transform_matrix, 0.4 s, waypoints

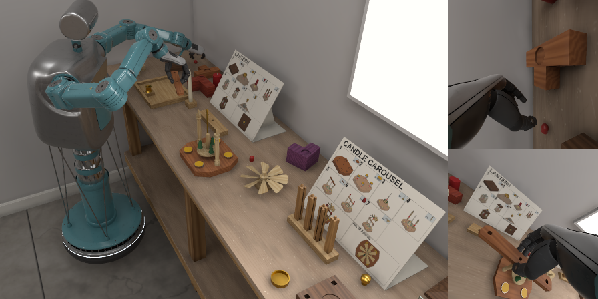R 511 -126 310, -1 -1 -100, 97 24 -1, 23, tips 14 28 124, 24 66 125, 6 66 125. L 521 635 80, -7 66 -75, -100 -9 1, 22, tips 15 -20 125, 16 -73 126, 7 -43 74. Base. Camera 757 -1663 1084, -3 81 -59, 100 3 0
right matrix: -0.240 0.971 -0.011 0.511 0.971 0.240 -0.014 -0.126 -0.011 -0.014 -1.000 0.310; gripper: 0.023; thumb: 0.014 0.028 0.124; index: 0.024 0.066 0.125; middle: 0.006 0.066 0.125
left matrix: 0.057 -0.996 -0.066 0.521 -0.750 -0.087 0.655 0.635 -0.659 0.012 -0.752 0.080; gripper: 0.022; thumb: 0.015 -0.020 0.125; index: 0.016 -0.073 0.126; middle: 0.007 -0.043 0.074
base: 0.000 0.000 0.000

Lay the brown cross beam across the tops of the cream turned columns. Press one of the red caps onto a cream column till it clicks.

right matrix: -0.240 0.971 -0.011 0.511 0.971 0.240 -0.015 -0.126 -0.012 -0.014 -1.000 0.310; gripper: 0.008; thumb: 0.015 0.041 0.120; index: 0.023 0.060 0.124; middle: 0.006 0.059 0.122
left matrix: 0.070 -0.995 -0.073 0.514 -0.703 -0.101 0.704 0.680 -0.708 0.002 -0.706 0.049; thumb: 0.015 -0.021 0.124
